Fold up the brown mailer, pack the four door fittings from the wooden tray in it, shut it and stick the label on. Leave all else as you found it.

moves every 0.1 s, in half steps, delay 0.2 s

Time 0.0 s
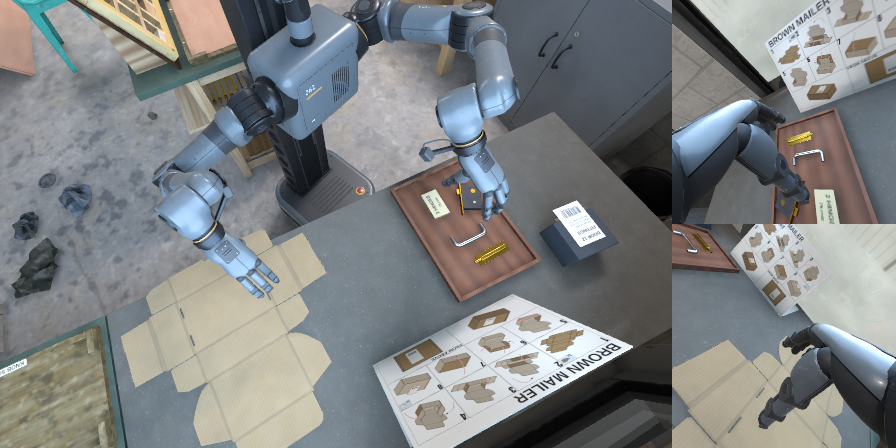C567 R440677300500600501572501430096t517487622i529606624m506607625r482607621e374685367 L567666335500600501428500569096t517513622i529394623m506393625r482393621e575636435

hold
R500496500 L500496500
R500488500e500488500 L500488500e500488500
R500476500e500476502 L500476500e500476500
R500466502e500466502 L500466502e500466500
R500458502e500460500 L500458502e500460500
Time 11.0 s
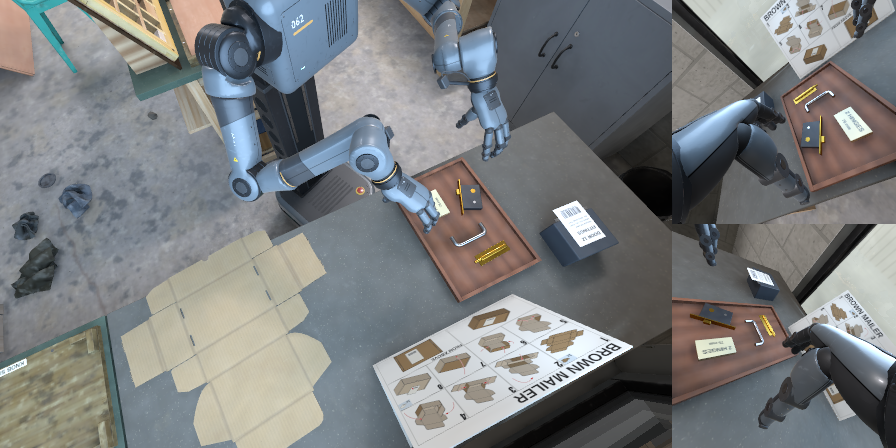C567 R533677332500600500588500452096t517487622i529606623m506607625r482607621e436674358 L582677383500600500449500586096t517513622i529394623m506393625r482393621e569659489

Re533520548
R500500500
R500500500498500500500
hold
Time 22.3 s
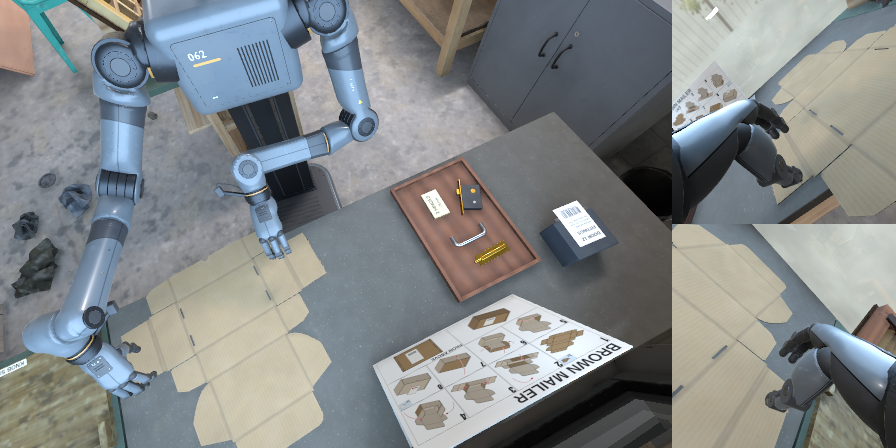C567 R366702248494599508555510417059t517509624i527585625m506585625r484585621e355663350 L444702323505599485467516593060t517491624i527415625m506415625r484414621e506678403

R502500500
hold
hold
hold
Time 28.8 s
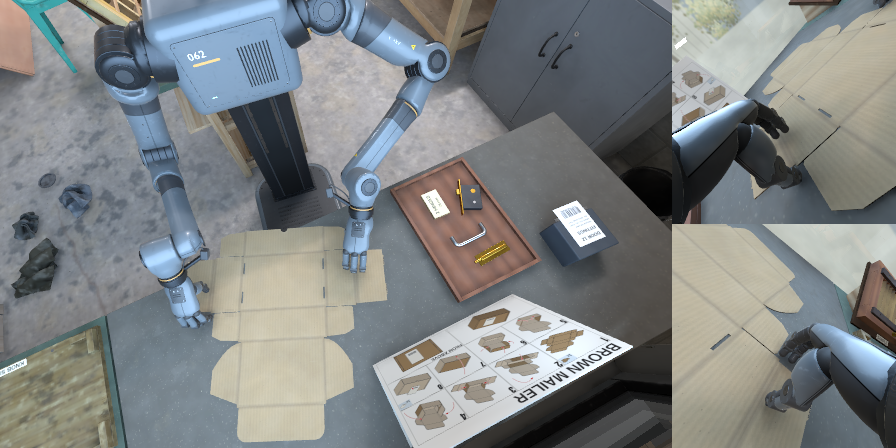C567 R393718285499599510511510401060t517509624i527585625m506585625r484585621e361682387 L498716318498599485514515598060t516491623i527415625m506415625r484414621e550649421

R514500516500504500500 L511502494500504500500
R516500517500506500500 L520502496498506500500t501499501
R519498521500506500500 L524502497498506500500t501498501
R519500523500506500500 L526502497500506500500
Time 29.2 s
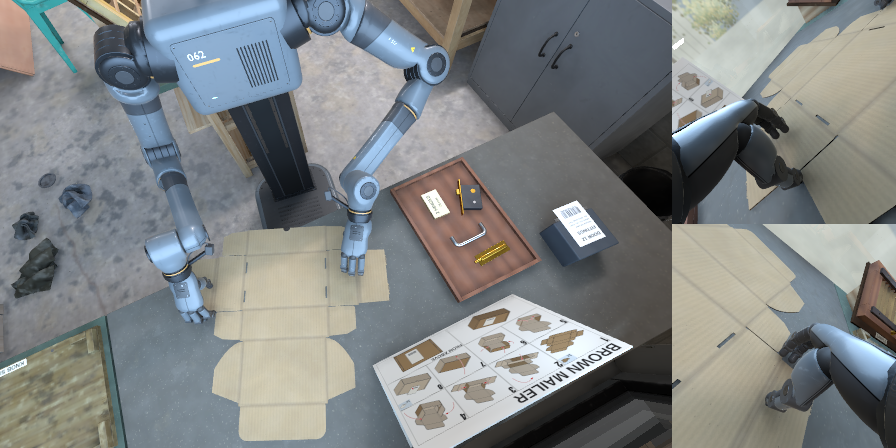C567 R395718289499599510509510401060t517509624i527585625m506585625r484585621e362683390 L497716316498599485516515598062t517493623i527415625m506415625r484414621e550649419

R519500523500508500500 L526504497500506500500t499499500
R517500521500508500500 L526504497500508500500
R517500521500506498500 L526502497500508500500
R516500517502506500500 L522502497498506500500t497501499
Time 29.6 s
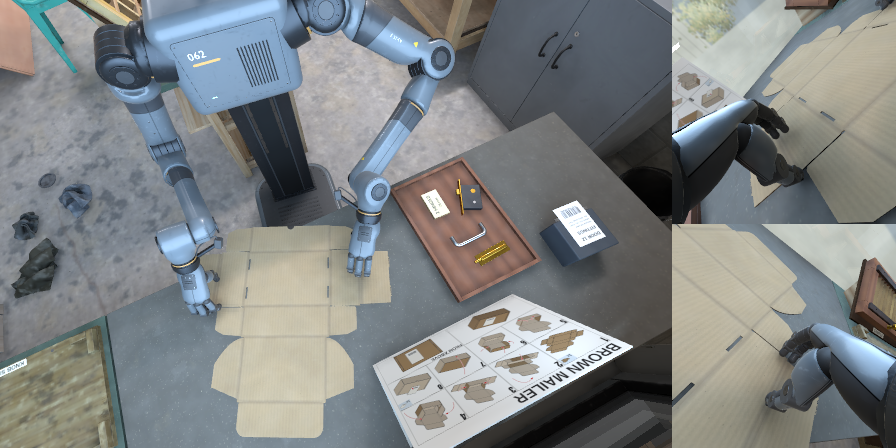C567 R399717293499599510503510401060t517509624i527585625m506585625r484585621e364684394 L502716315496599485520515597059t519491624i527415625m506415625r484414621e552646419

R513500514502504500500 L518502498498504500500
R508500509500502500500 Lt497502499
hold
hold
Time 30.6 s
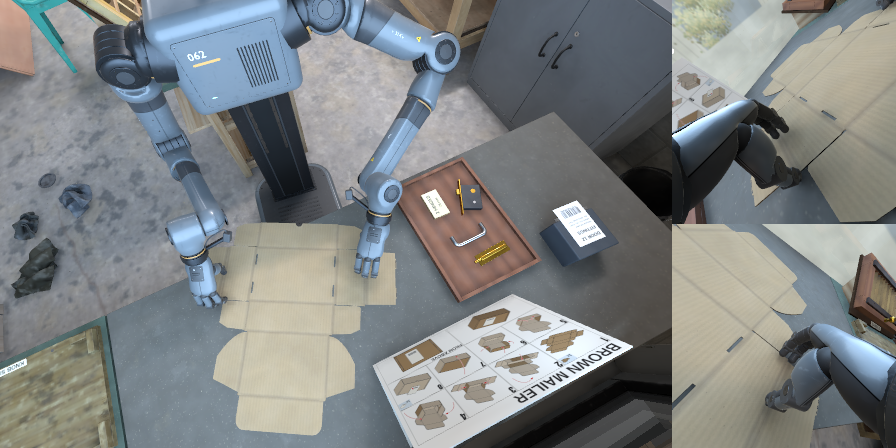C567 R403717298500599510499510401060t517509624i527585625m506585625r484585621e367684397 L507716314496599485525516596060t516491623i527415625m506415625r484414621e554642419

R498464502495488497500 L475456516505496495500t501499500e509474494
R494486501491480498500 L456476526507494492500e499500494
R489498496489474496500 L436484536507494492500
R482502494489470494500 L422486547507494492500
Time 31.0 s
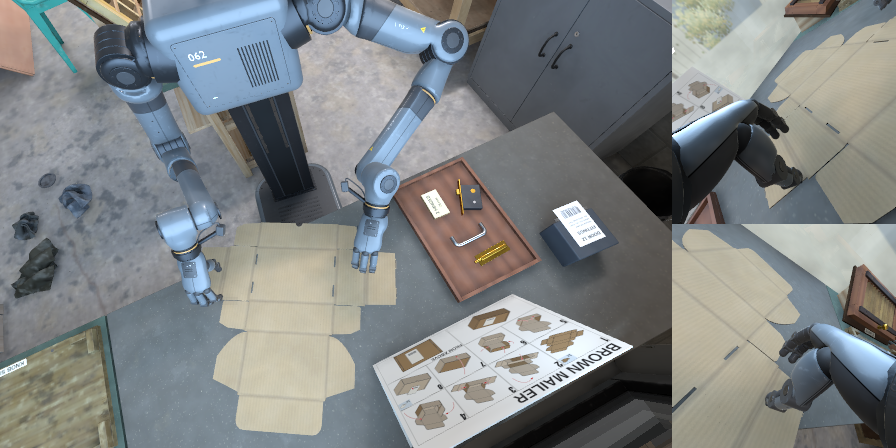C567 R403708298501600508503508400060t517509624i527585625m506585625r484585621e366684396 L504706316498599487523514596061t516492624i527415625m506415625r484414621e556635419

R476504491488468492500 L410488556509494492500
R469504488486468493500 L402492558509494492500
R462508486487468495500 L398494558507494492500
R457512482487470495500 L400496558507494492500e457558460
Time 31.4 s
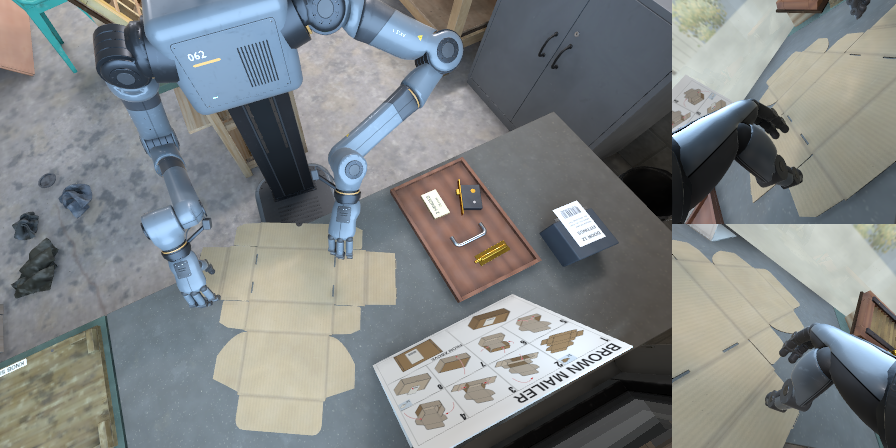C567 R400708296504600500525499403060t517509624i527585625m506585625r484585621e357682399 L488703326504600492519507598061t517492624i527415625m506415625r484414621e554641417

R453514479488470492500 L403496553509494492500e449558452
R448516478489470494500 L410500548507496492500e441558453
R444520475489470494500 L415504543503498495500e439552462
R441524474489470494500 L418514538e438548470
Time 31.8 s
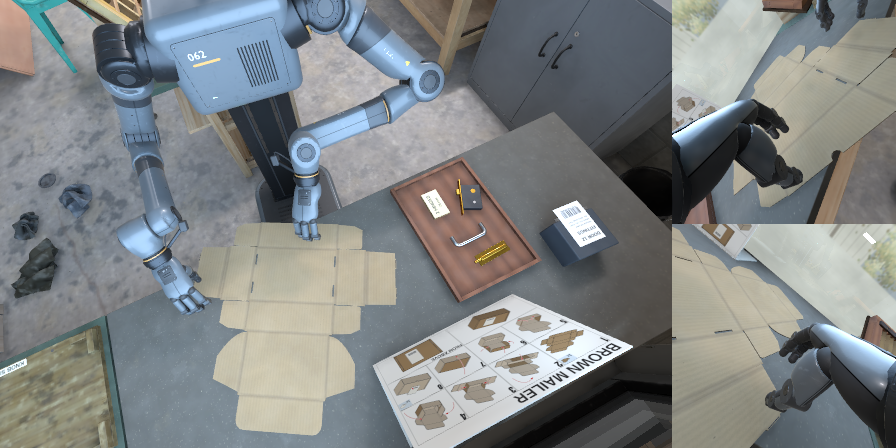C567 R391710292510599492547488413060t517509624i527585625m506585625r484585621e345676400 L466702339510599498515501599061t517492624i527415625m506415625r484414621e544654409

R437526470489472494500 L419524533e438544476
R430530468489472494500e470472465 L419530533e435542481
R425536467489472494500e485482458 L419536531e433538483
R442536476491478496500 L437530523
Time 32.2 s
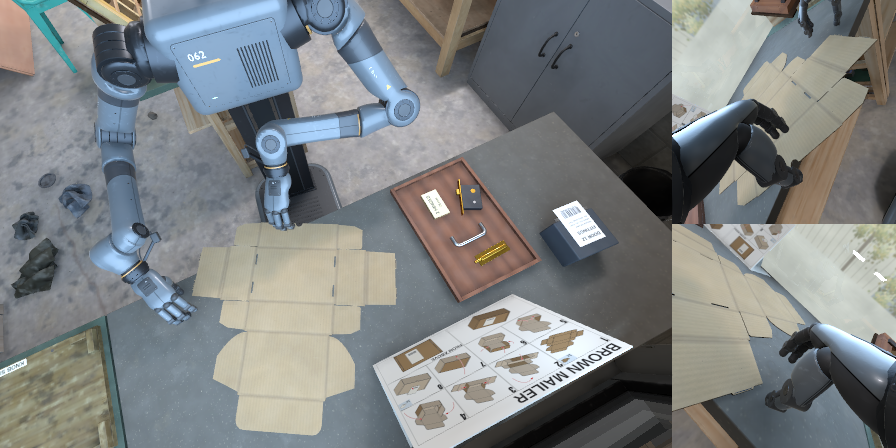C567 R378715286517598485565478427060t517509624i527585625m506585625r484585621e333668395 L447705348512599499514500599061t517492624i527415625m506415625r484414621e530665402

R469534488496488499500t493493500 L469516507
Rt491486501
R495530497t489482501
Rt487479501
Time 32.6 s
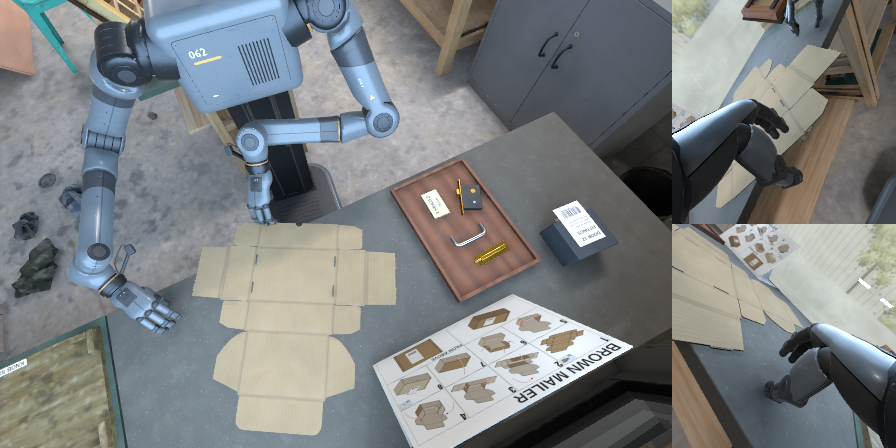C567 R367716281523596482574470440047t525521622i527585625m506585625r484585621e331665388 L435710354512599498514500599061t517492624i527415625m506415625r484414621e520671400

Rt486477500
Rt484475499
Rt484474498 L496502491
Rt484473497 L496502489
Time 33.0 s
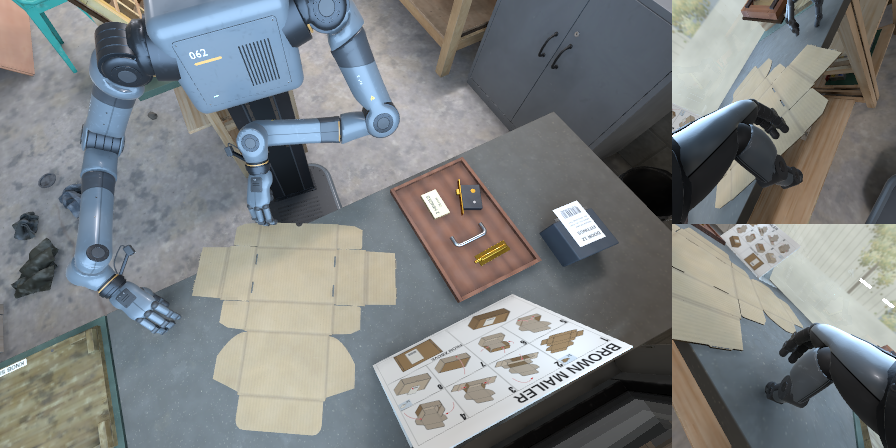C567 R367716280523596482574471440049t523520623i527585625m506585625r484585621e331665388 L435710354512599499514500599061t517492624i527415625m506415625r484414621e520671400

Rt485472497
Rt486472496
hold
hold
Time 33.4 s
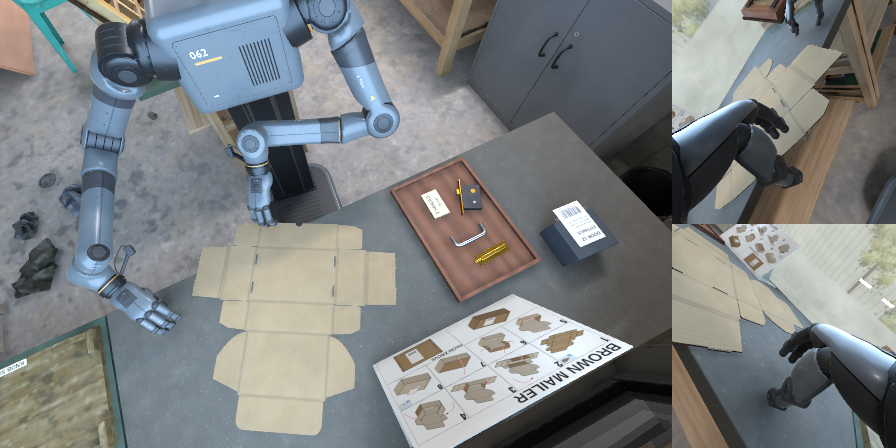C567 R368715280523596482574471440054t517514623i527585625m506585625r484585621e331665388 L435710353512599499514500599061t517492624i527415625m506415625r484414621e520671400

Rt503500501i500503500
Rt527510501i501512499m500509501r500503500
Rt553532492i504536490m500531499r498519499
Rt559554474i505546480m500553488r496540491
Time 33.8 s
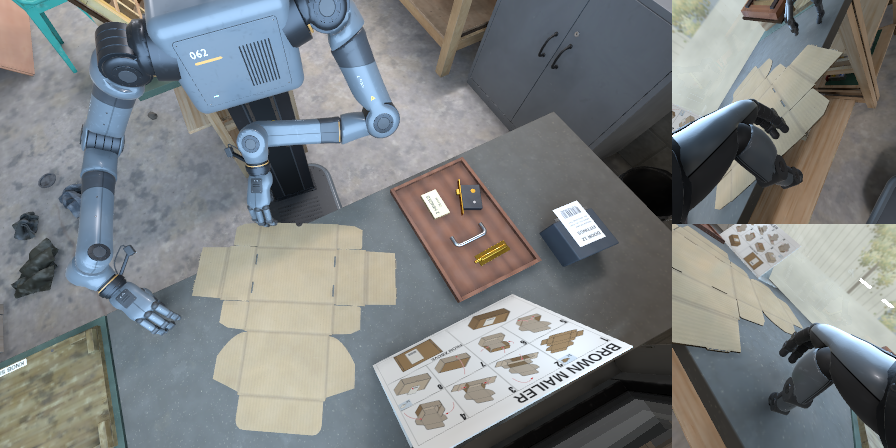C567 R367715280522596481574471440058t513511623i527585625m506585625r484585621e330664388 L435710353512599499514500599061t517492624i527415625m506415625r484414621e520671400

Rt537567457i504540478m500555478r495547483 L501502496502498500500
R513512501t498562458m500533482r497534483
Rt484539474i501509492m500514489
Rt486516490i501506493m500507493r499509491
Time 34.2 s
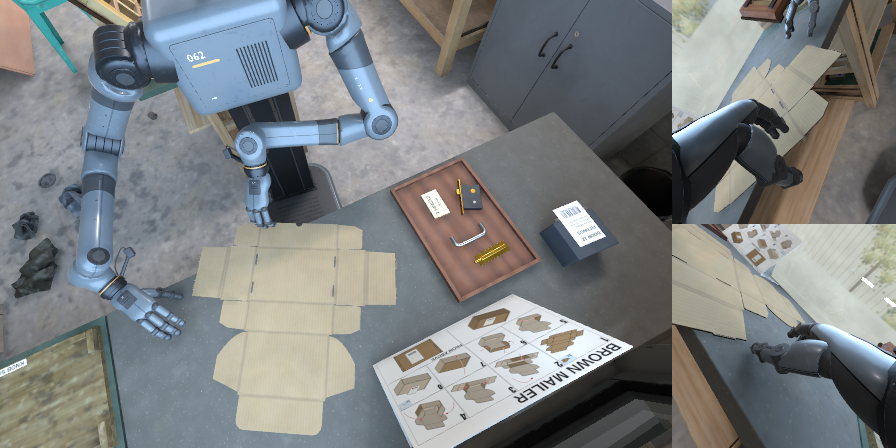C567 R366720280522596482575472440054t577562602i532630608m506635616r481622615e331665388 L434711352512599499514499599061t517492624i527415625m506415625r484414621e519672399

Rt491506497m500505495r499507492
R505518493500492500500t495503498 L498506498
R519550475500474502500 L498518500
R528556468500468500500 L498526500
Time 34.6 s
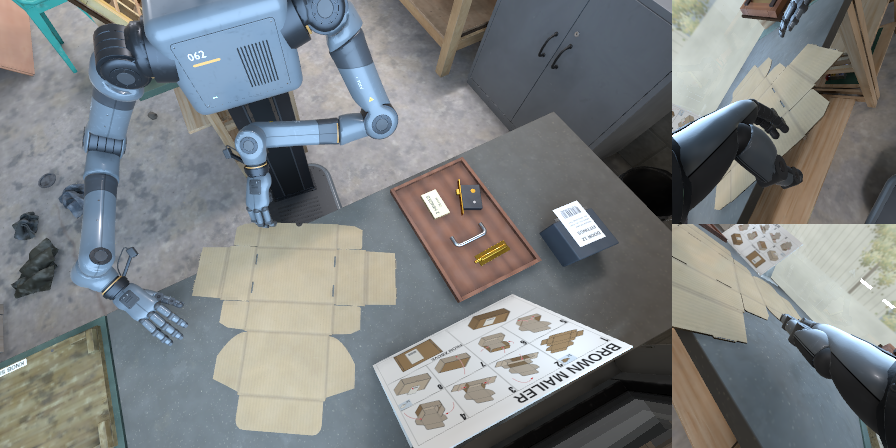C567 R367720280523596482575471440029t561601575i533641598m506652603r478641600e332666388 L435710352512599500513499599061t517492624i527415625m506415625r484414621e519672400

R516530480500482500500 L498528498
L498528500
L497526505
R500496502500500500500 L499528504
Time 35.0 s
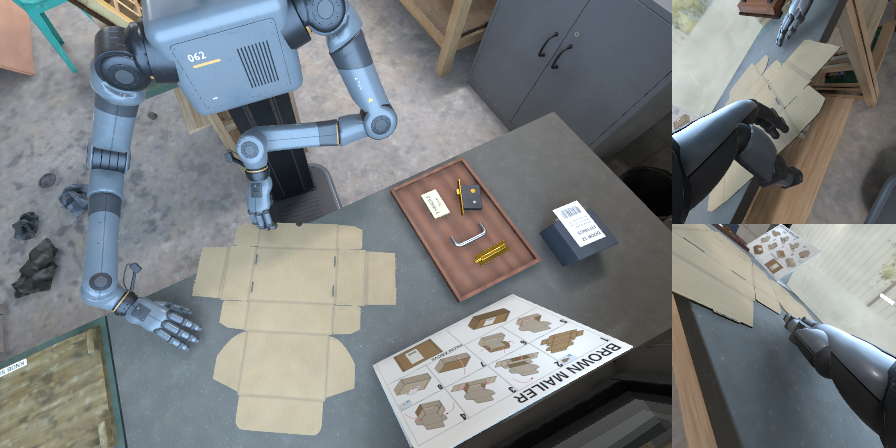C567 R371729275526596486584470454028t557603574i533642596m506652602r478644597e337667376 L434715352512599500513499599061t517492624i527415625m506415625r484414621e519672401

L498532502
L498528500
R500502500 Li500501499
hold
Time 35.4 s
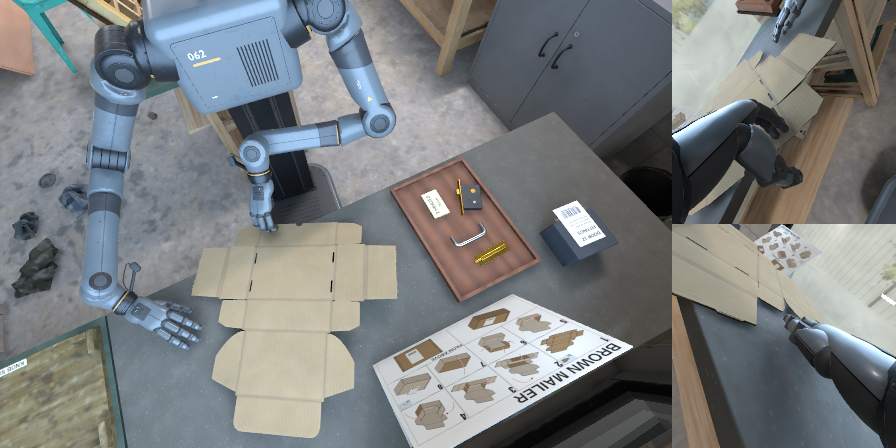C567 R371728275526596486584471454028t557603574i533642596m506652602r478644597e337667376 L434721352512599499513500599061t517492624i527414625m506415624r484414621e518673402

hold
L502506500
Le505496495
Li500500501m500499501
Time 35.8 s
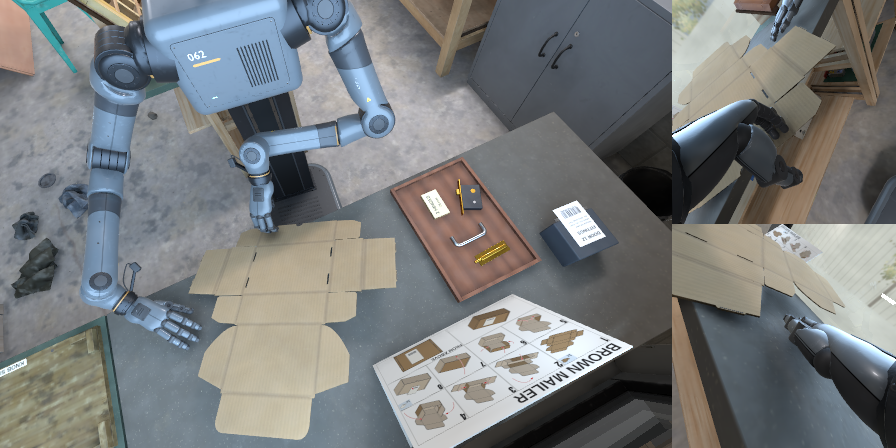C567 R371728276526596486584471454028t557603574i533642596m506652602r478644597e337667376 L433722353512599499513500599060t517492624i527416624m506415624r484415621e518673402

hold
hold
R532504487500498500500
R564506476500494500500 Lm500498501
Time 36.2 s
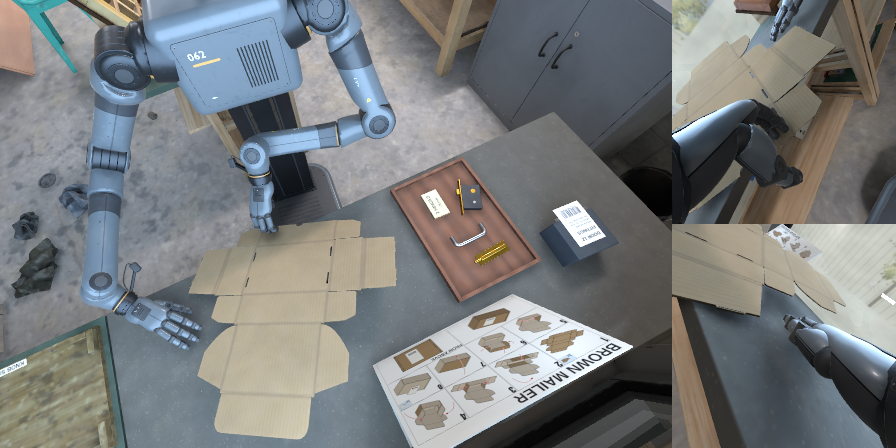C567 R371728276526596486584471454028t557603574i533642596m506652602r478644597e337667376 L433722352512599499513500599060t517492624i527415625m506416624r484415621e518673401

R578506473500494500500
R577506476500494500500
R575502478500494500500
R575500480498496500500
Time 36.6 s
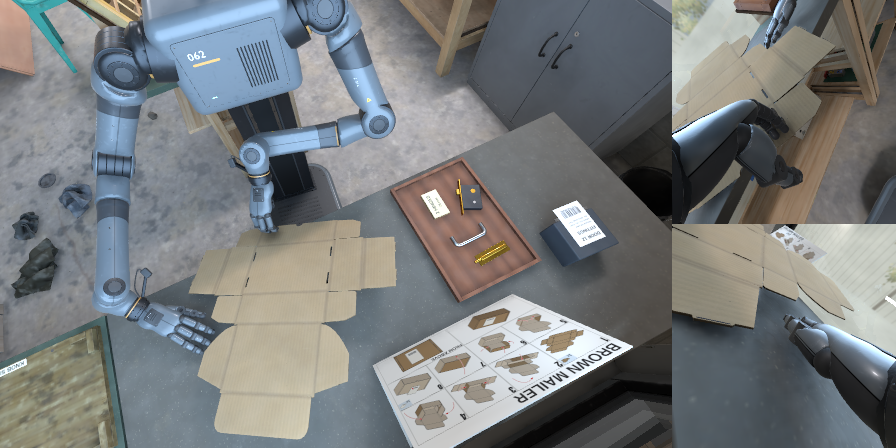C567 R382729272526596487585471457028t557603574i533642596m506652602r478644597e342668371 L433722352512599499513500599060t517492624i527415625m506416624r484415621e518673401

R578500481498496500500 Lm500497501
R578498481
R576498484500498500500
R573500487500496500500 L504498499502502500500
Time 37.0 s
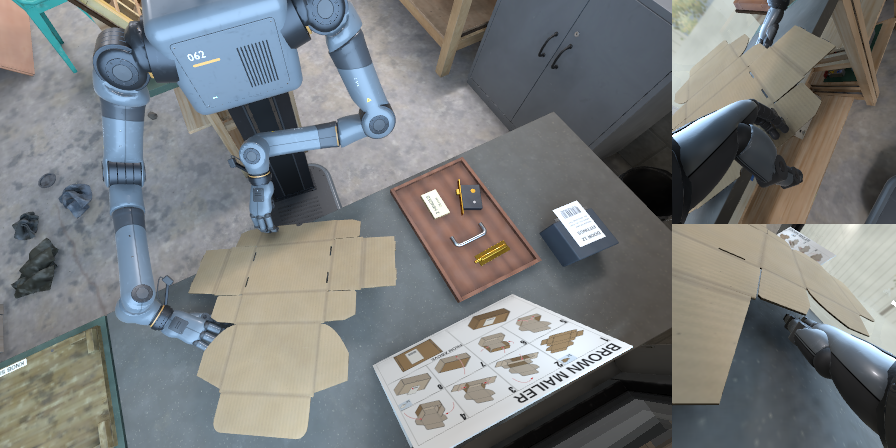C567 R399730267527596488587471460028t557603574i533642596m506652602r478644597e350670364 L433722353512599499513500599060t517492624i527415625m506416625r484415621e518673401

R545500490t501500500 L509462494502510500500
L517428486502516502500
Rt499501500 L526436480495520503500m500499500
Rt499500500 L538462476487520505500m500501500e564458503
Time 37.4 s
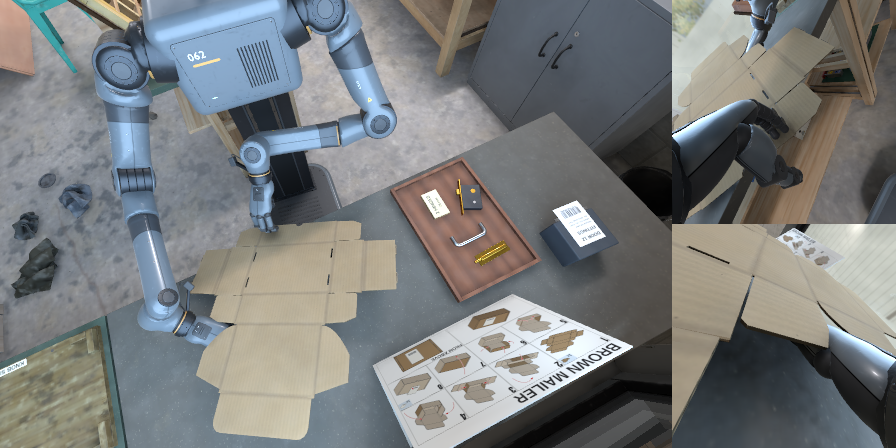C567 R413730264527596489588471462028t558603574i533642596m506652602r478644597e357670359 L434719352512599499516499599061t517492624i527416625m506414625r484415621e520672401

L555480468482520510500m500502499e577448518
Rt499500500 L569488459478520511500e586440537
Ri500499501 L583494448474518512500e584432550
Rt497501500 L588498445476518511500
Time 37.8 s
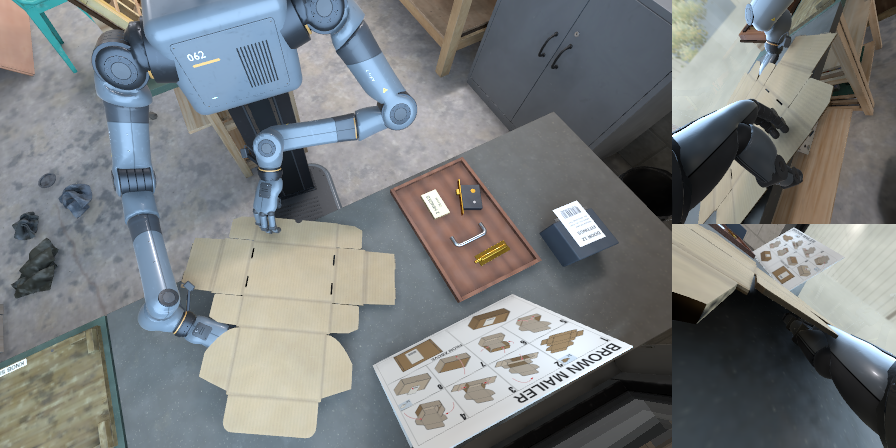C567 R413730264527596488588471462028t559603574i533642596m506652602r478644597e357670359 L442709346507599489531508595061t517492624i527416625m506414625r484415621e533663401

Rt500501500i500501500 L557500468487512507500
Rt499501500 L518500490
Rt501500500
Rt501500500 L498500500
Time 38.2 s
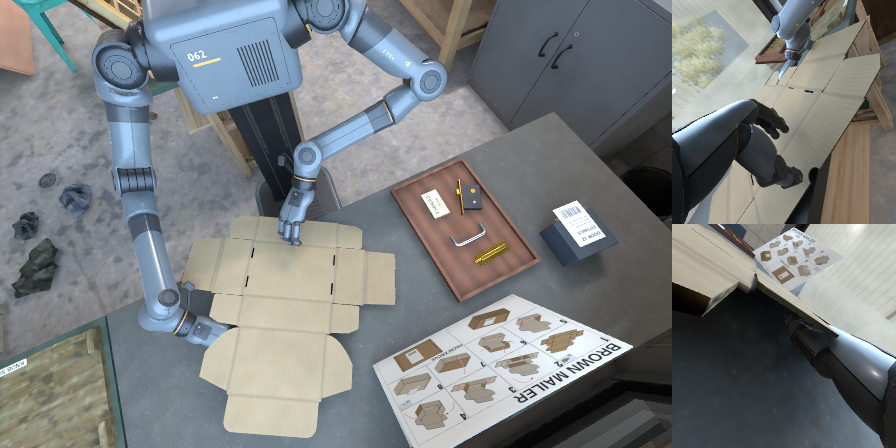C567 R413730264527596488588471462027t557604574i533642597m506652602r478644597e357670359 L458708336498596474541525588060t517492624i527416625m506415624r484415621e547650411

hold
Rt502499500
Rt500499500 L500500502
R500498500t499500500 L501498504
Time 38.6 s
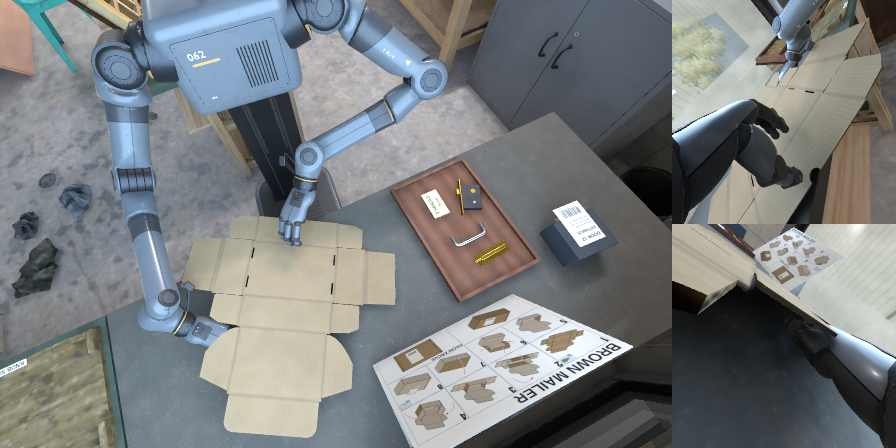C567 R413730264527596488588471462028t559603574i533643596m506652602r478644597e357670359 L458708335498596473541525588060t517492624i527416625m506415624r484415621e548650411

L501498504
hold
L500500502
hold
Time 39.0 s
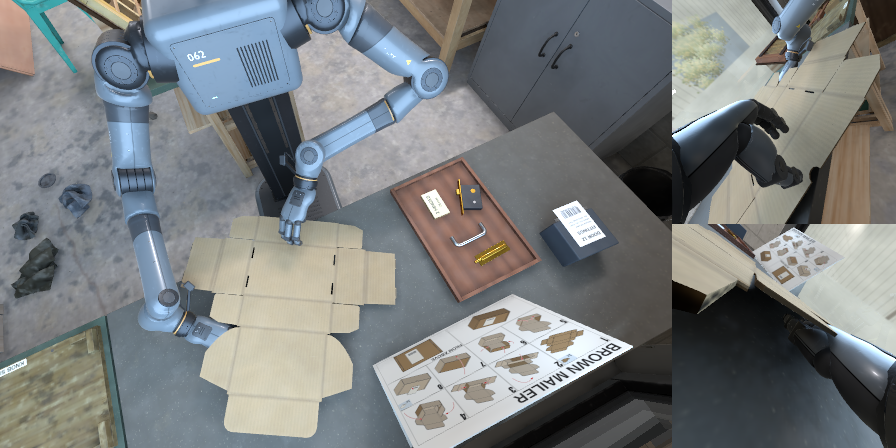C567 R413730264527596488588471462028t558603574i533643596m506652602r478644597e357670359 L458708336498596473541525588060t517492624i527416625m506415624r484415621e548650411

hold
Lt510494501i501492499m500498501
Lt539474496i502478496m500483502r499492500
Lt554450481i504460486m500458495r498478499
Lt545431463i505453475m500448486r496460491
Lt508428454i504467480m500452477r496457483
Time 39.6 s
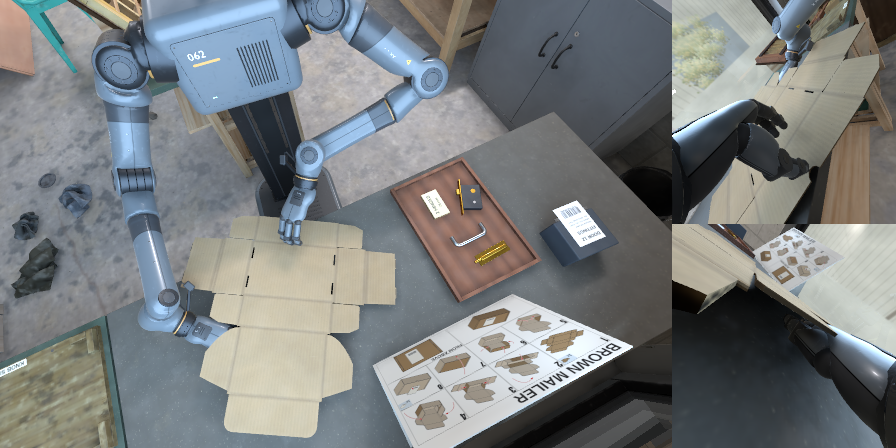C567 R413730264527596488588471462028t558603574i533643596m506652602r478644597e357670359 L458708336498596473541525588060t541480624i528402623m506406627r484411621e548650411

Lt485448466i502484488m500475485r497469483
Lt482474483i501492492m500489491
Lt491492496m500494494r499490491
L500502498t496497498r499493493
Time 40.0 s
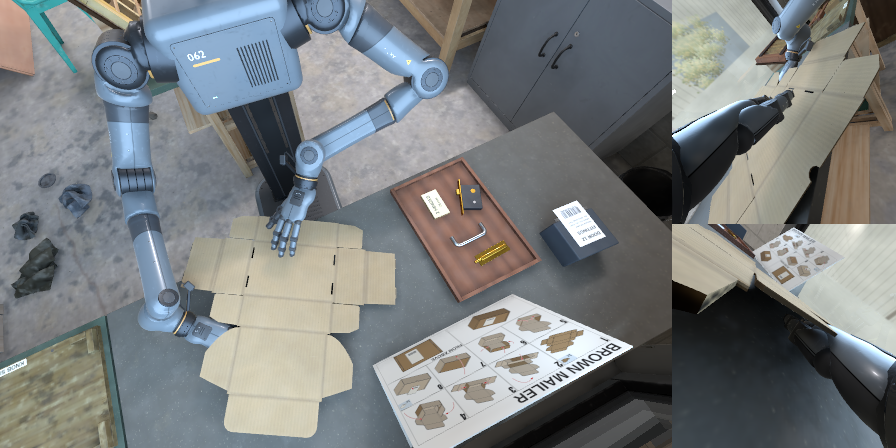C567 R413730264527596488588471462028t558603574i533643596m506652602r478644597e357670359 L458708336497596473541525588028t565402577i533362602m506352607r479364606e548650411

L486536491
L469576480t498499499
L472586481r500499499e457552489
L485572489e469536498
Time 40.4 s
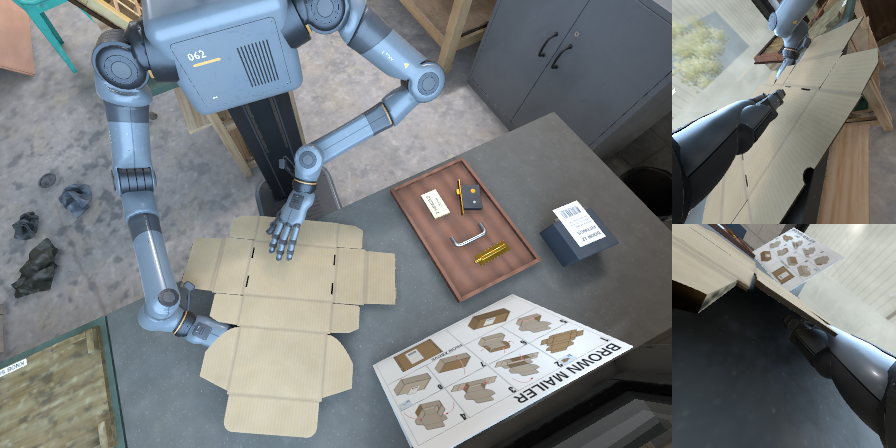C567 R413730264527596488588471462028t558603574i533643596m506652602r478644597e357670359 L456713335498596474541525588028t559397574i533358597m506347602r478357598e546652411

L495560495e478528505
Rt499500500 L500550498e481522506
L500540500e487516505
Ri500497503 L500532502502500500500m500503504e490510502
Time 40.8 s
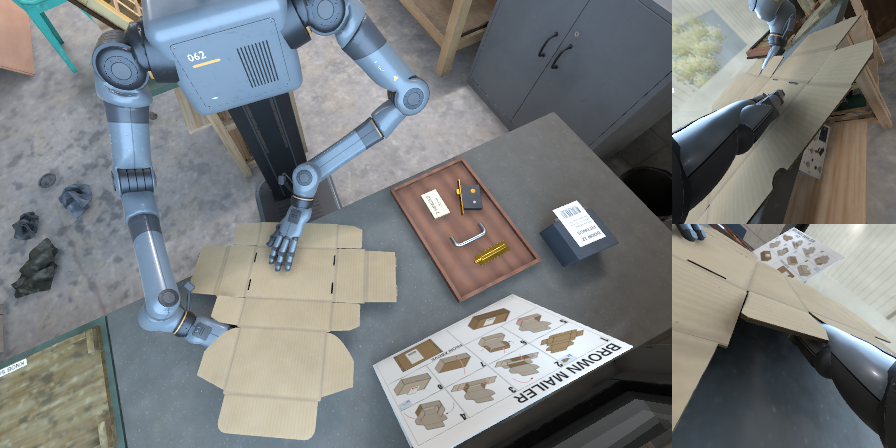C567 R413730264527596488588471462028t558603574i533643596m506652602r478644597e357670359 L453728332497596473541526587030t558397574i533357596m506345599r478356597e539661410

Rt501500500 L500526502m500504505
Rt500501500i500498501 Li500503504
Ri500501498 Li499505507
Ri500503496 Li499506507m500506507r500503504
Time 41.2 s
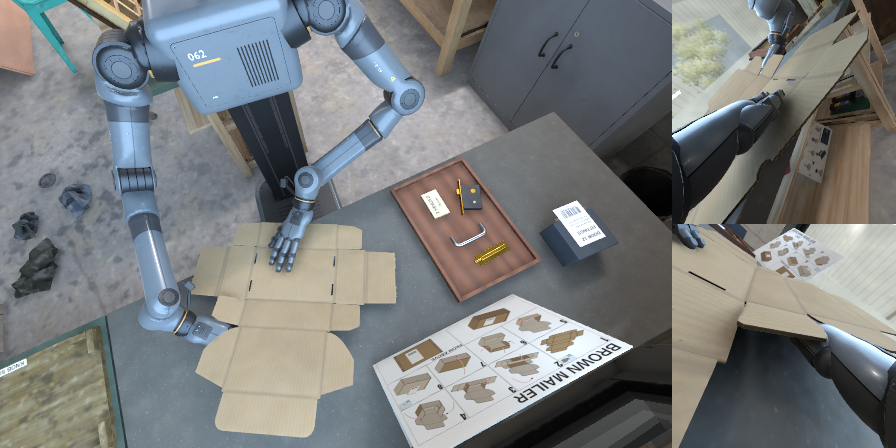C567 R413730264527596488588471462027t558603574i533640599m506652602r478644597e357670359 L453732332496595469540530587033t558397574i534354591m506342595r478353594e536664412

Rt501500500i500503496 Li499505507m500509510
R500494500i500503497 Li499506507m500509511
R503476503503498503500t502499500 Li499507508m500510512r500503503
R506454509503492505500t499500500i500501499 Li499506507m500510512
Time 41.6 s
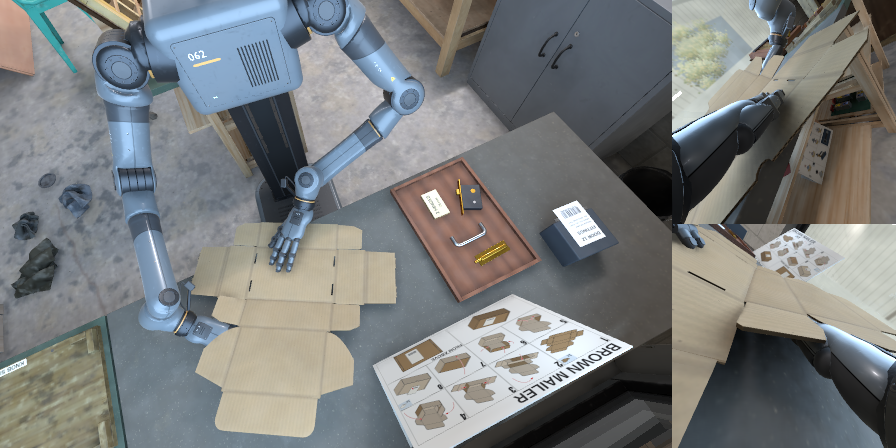C567 R413730264527596488588471462028t559603574i533643596m506652602r478644597e357670359 L453732332495595469540530586032t558397574i534354592m506343596r478354595e536664413

R508444519503484505500t500500501 Li499508509m500509511r500503503
R510446529503478503500t499500500i500499501 Lm500510512r501505505
R515456540502474502500 Li499509510m500511513
R519468551502472500500t501500499i500499502 Li499509510m500513514r501505506
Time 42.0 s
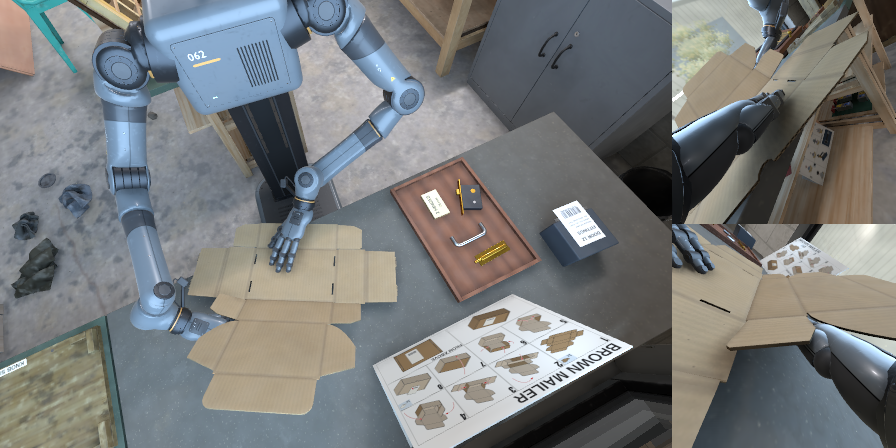C567 R414721267525597491591474469028t558603574i533644595m506652602r478644597e353669360 L453731331495595468540531586032t558397574i534355593m506343596r478354595e536665413

R520484557502478500500t503499499 L504516501r501505505
R523498559502486500500t500501500 Li499508508r500501501
R523510559500490500500t504499500
R522518555500492500500t504499500 Lm500508508r500498499
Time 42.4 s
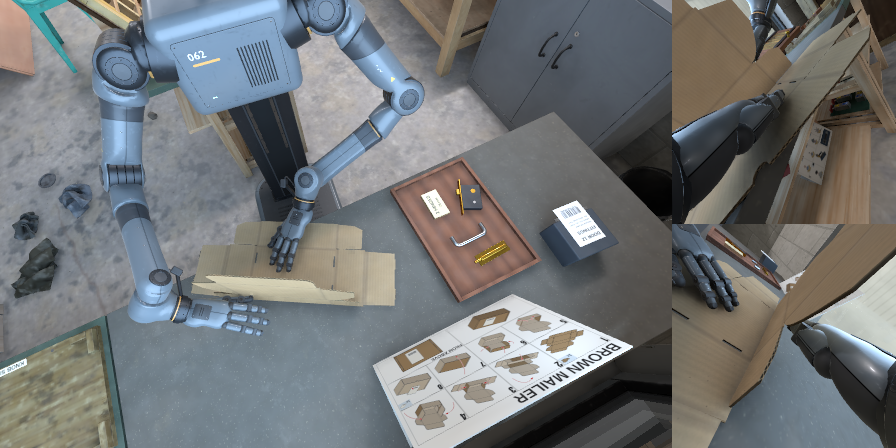C567 R418715279526597496595474485027t555604574i533643596m506652602r478644597e350668361 L452732332495595469541530586028t558397574i533358597m506348602r479359600e536664413

R519528551 Lr500498499
R516536548t505498500 Lr500498498
R511528530t505498500 Lm500508507r500499498
Lr500499498
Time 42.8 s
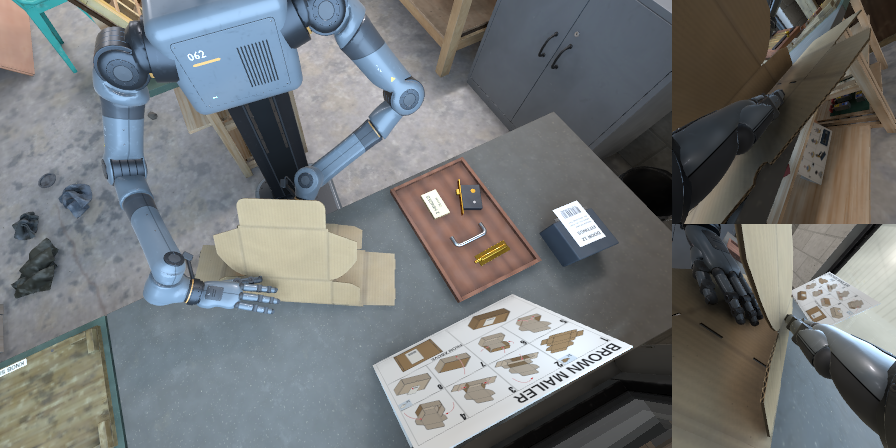C567 R423719291526597497596474489027t556604574i533643597m506652602r478644597e347671369 L452732332495595469541530586028t558397574i533358597m506348602r478357599e536664412

Rt509497500
hold
Rt510496500i500501499 Lm500508508
hold
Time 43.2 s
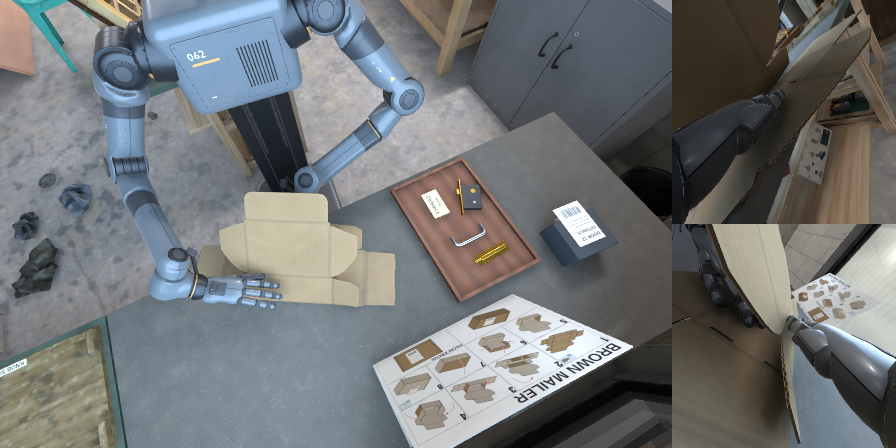C567 R423721293527596498595472488026t552605574i533643597m506652602r478644597e347672371 L452732332495595469541530586028t558397574i533358597m506348602r478356597e536664412

Rt512495500
Ri500499501
Rt514495500
hold
Rt514495500
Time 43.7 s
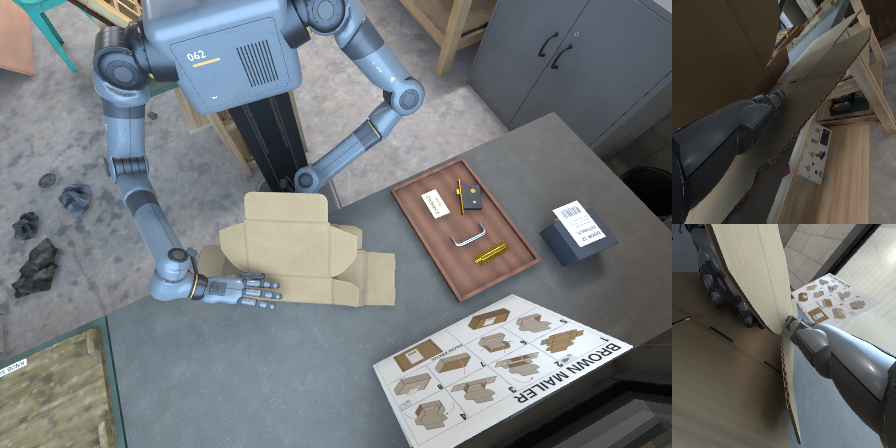C567 R424721293528596498595472488027t553605574i533644596m506652602r478644597e347672371 L452732332495595469541530586028t558397574i533358597m506348602r478356597e536664412

Rt514494499
Rt515494499
hold
Rt516493499i500501499 Li499506508
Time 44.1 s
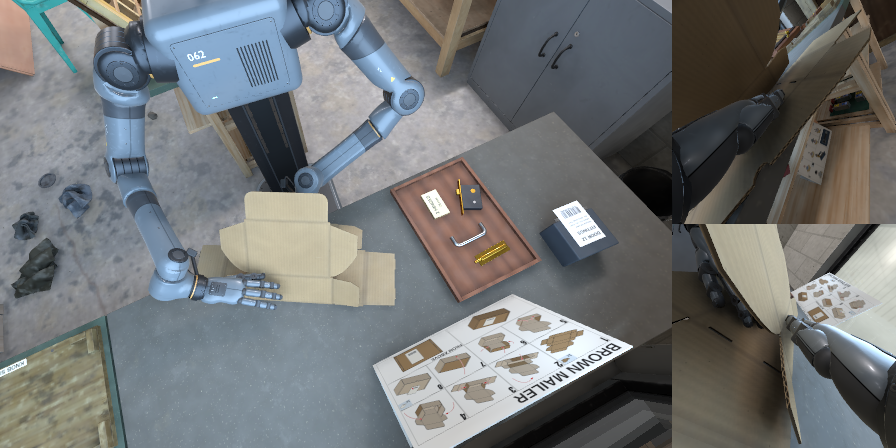C567 R424721292528596498595472488026t554605574i533643597m506652602r478644597e347672371 L452732332495595469541530586028t558397574i533358597m506348602r478356597e536664412

Rt515493499i500500499
Rt516493499i500499500 Li499506507m500507508
Rt513494500i500499500 Li499508509
R501508504497496503500t513494500 Li499509509m500507508
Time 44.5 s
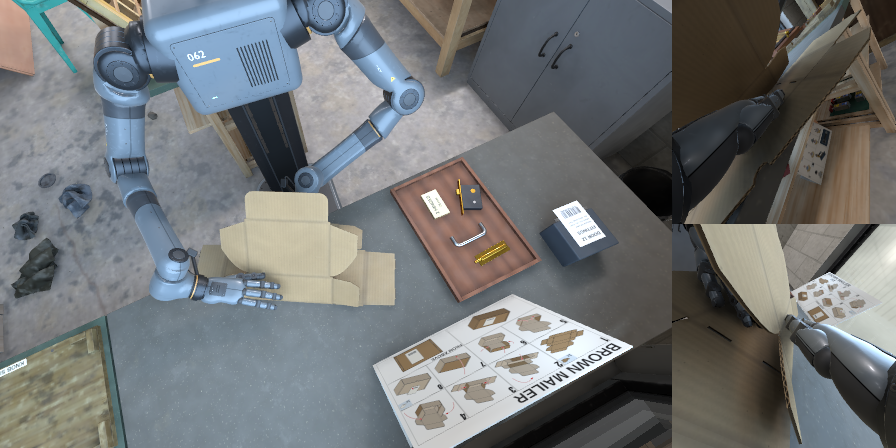C567 R424721293527596498595473488028t556604574i533643596m506652602r478644597e347672371 L452732332495595469541530586028t558397574i533357597m506348602r478356597e536664413

R500506502 Lm500506507
R499494484t514494500 Li499509509
R496478460t515494499 Li499507507
R488476441497502503500
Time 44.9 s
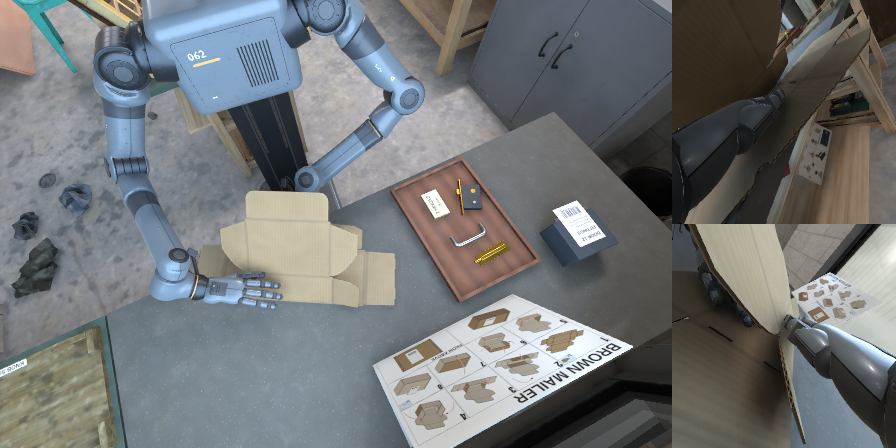C567 R424721293527596499595473488028t557603574i533642596m506652602r478644597e347672371 L452732332495595469541530586028t558397574i533358598m506348603r478356597e536664413

R481482430497506503500t508497499 Li499506506m500505505
R479498429498512500500t502499500 Li499506506m500505505
R475518430498520502500 Li499505505m500504505
R464538438499528504500t495501502 Lm500505505
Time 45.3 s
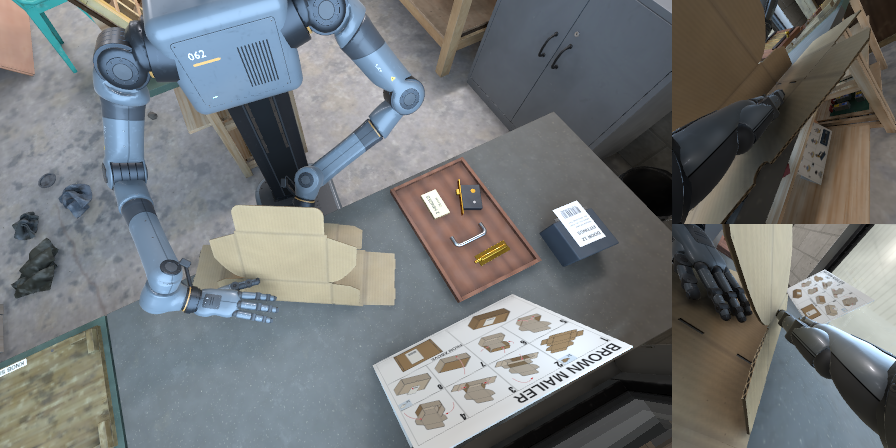C567 R422716282526596497596474487034t572597572i533642596m506652602r478644597e350669363 L452732332495595469541530586028t558397574i533357597m506347602r478356597e536664413

R452556449497532505500t494502503 Lm500505505
R437534470496526501500t488506502 Li499507507
R409512495496518501500t488506501 L504510501i499507507m500507507
R399500505496514501500 L509482502
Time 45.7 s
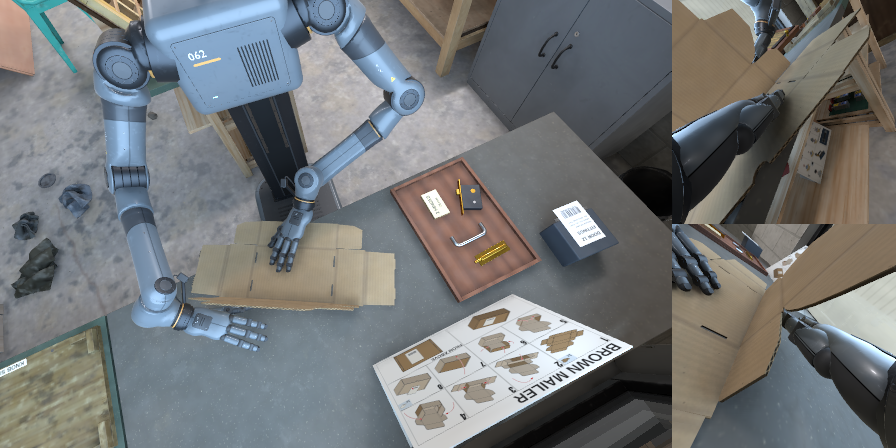C567 R416721269525597493591474469033t570597573i533642596m506653601r478644597e353669360 L452732332495595470541529586029t558397574i533356595m506346601r478356597e536664412

R399498507500514500500 L513446503509502496500i499507507
R406494508500518500500t499500500 L517426494509516496500m500504504e549430463
R411488515500522500500 L520424479512532498500i500497497m500496496
R414474526498524498500t499500500 L524430460516540499500i501495496m500494494
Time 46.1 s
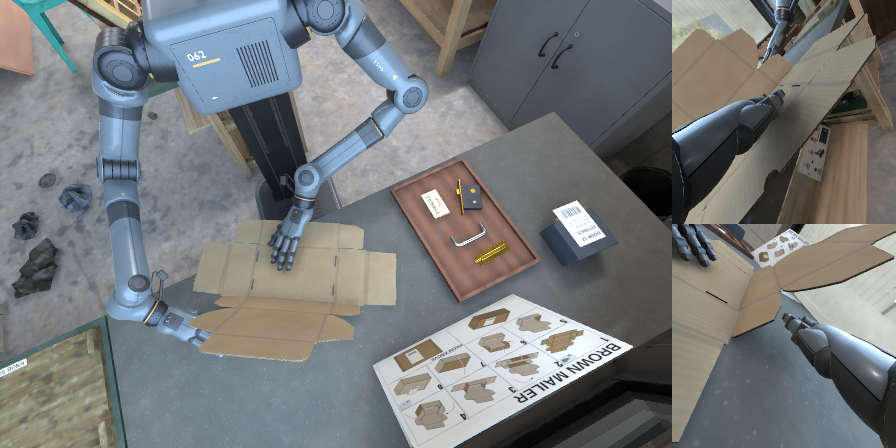C567 R394722269524596488587473458028t559603574i533642596m506653601r478644597e344668368 L454727332496596472542527587023t558397574i533363602m506352607r478356597e539661411

R418462538497526497500 L527436443516542499500i501495495
R429456544499524496500 L529446433512538499500i500497497
R440454543500522498500 L527458427510534500500e491384420
R451458539500518498500 L526466431510528500500e476392425
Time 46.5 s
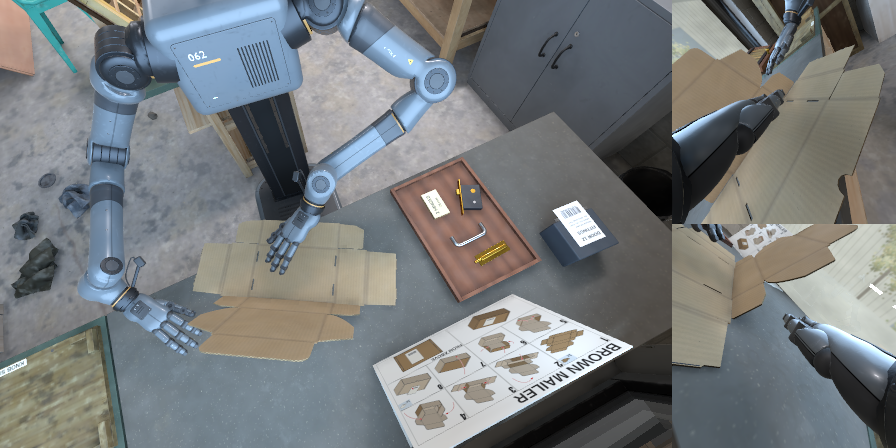C567 R375716275522596483577472443028t558603574i533642596m506653601r478644597e334667382 L459712325491598484565518574028t558397574i533359598m506348602r478356597e549637396

R474478522500510500500 L516478458506514501500
R493494506
L502500500
hold
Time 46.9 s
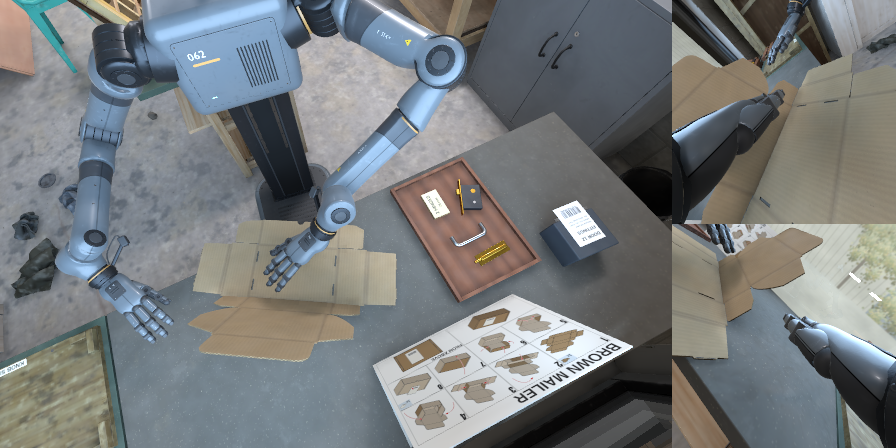C567 R365708283521596479569471434028t558603574i533642596m506653601r478644597e329664395 L464704312489599491578514561028t558397574i533358597m506347602r478356597e546615381

hold
hold
R498504500
hold
